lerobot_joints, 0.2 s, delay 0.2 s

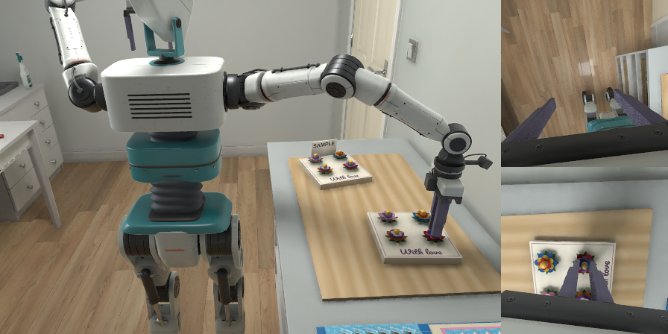R joints 62 137 -128 58 -35 60 -4, -209 -727 908, 0 0 -100, -99 13 0, 21. L joints 150 21 -120 77 143 -101 46, 418 136 1280, 0 0 -100, 0 -100 0, 128. Torso joints 389. Base. Camera -1089 -287 1560, 89 4 -46, 3 -100 -3
{"right_j1.pos": 62.4, "right_j2.pos": 136.6, "right_j3.pos": -127.8, "right_j4.pos": 58.4, "right_j5.pos": -35.4, "right_j6.pos": 59.8, "right_j7.pos": -3.8, "right_grip.pos": 17, "left_j1.pos": 149.6, "left_j2.pos": 21.2, "left_j3.pos": -120.0, "left_j4.pos": 77.0, "left_j5.pos": 142.8, "left_j6.pos": -101.4, "left_j7.pos": 46.1, "left_grip.pos": 100, "t1.pos": 389.4, "forward.pos": 0.0, "left.pos": 0.0, "turn_left.pos": 0.0}

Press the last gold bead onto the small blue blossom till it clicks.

{"right_j1.pos": 62.4, "right_j2.pos": 136.6, "right_j3.pos": -127.8, "right_j4.pos": 58.4, "right_j5.pos": -35.4, "right_j6.pos": 59.9, "right_j7.pos": -3.8, "right_grip.pos": 0, "left_j1.pos": 149.6, "left_j2.pos": 21.2, "left_j3.pos": -120.0, "left_j4.pos": 77.0, "left_j5.pos": 142.8, "left_j6.pos": -101.4, "left_j7.pos": 46.1, "left_grip.pos": 100, "t1.pos": 389.4, "forward.pos": 0.0, "left.pos": 0.0, "turn_left.pos": 0.0}
